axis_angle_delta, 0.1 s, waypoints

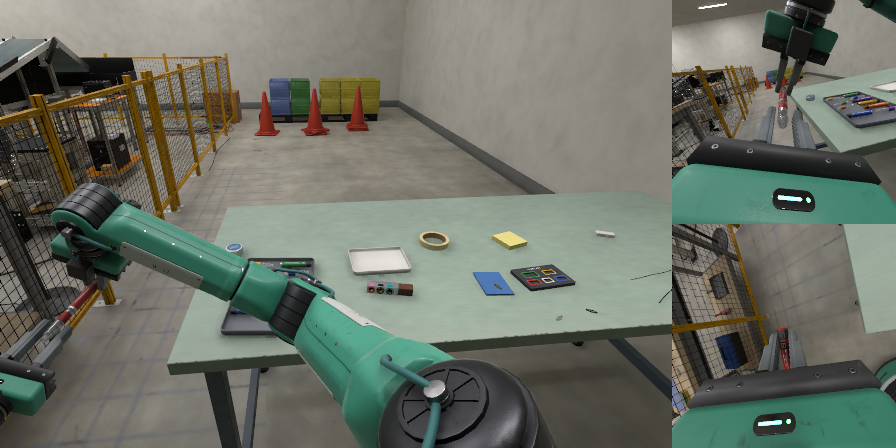R 765 -373 179, 50 -10 -86, -81 -39 -42, 15. L 720 -267 162, 40 -91 7, -85 -40 -35, 25. Camera 98 -84 598, 40 -79 -46, -89 -46 0

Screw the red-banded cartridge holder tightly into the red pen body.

right position: 0.0 0.0 0.0; gripper: 0.0
left position: -0.1 0.0 0.0; rotation: -0.43 0.90 -0.08 6.0; gripper: 3.2
